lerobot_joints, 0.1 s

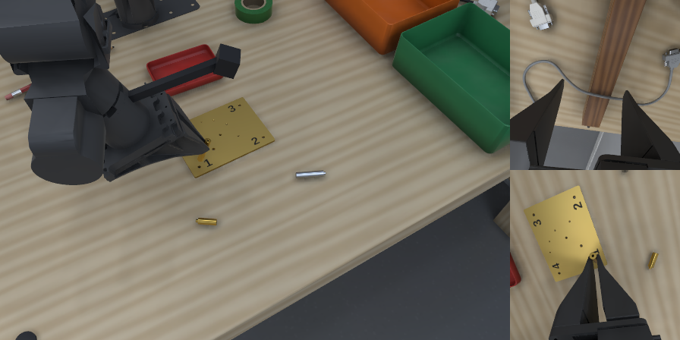R joints -25 20 104 61 69 73, 386 -342 47, 6 37 -93, 99 -17 0, 7. L joints 1 29 73 83 91 3, 399 297 107, -6 2 -100, -3 100 2, 75. Camera 729 -460 515, -49 28 -83, 50 87 -1
{"right_j1.pos": -25.2, "right_j2.pos": 20.5, "right_j3.pos": 104.1, "right_j4.pos": 61.5, "right_j5.pos": 68.9, "right_j6.pos": 73.2, "right_grip.pos": 9, "left_j1.pos": 0.8, "left_j2.pos": 28.7, "left_j3.pos": 72.5, "left_j4.pos": 82.5, "left_j5.pos": 91.2, "left_j6.pos": 2.8, "left_grip.pos": 100}

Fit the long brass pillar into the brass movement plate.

{"right_j1.pos": -25.3, "right_j2.pos": 20.8, "right_j3.pos": 104.1, "right_j4.pos": 61.4, "right_j5.pos": 68.8, "right_j6.pos": 73.0, "right_grip.pos": 0, "left_j1.pos": 0.8, "left_j2.pos": 28.7, "left_j3.pos": 72.5, "left_j4.pos": 82.5, "left_j5.pos": 91.2, "left_j6.pos": 2.8, "left_grip.pos": 100}
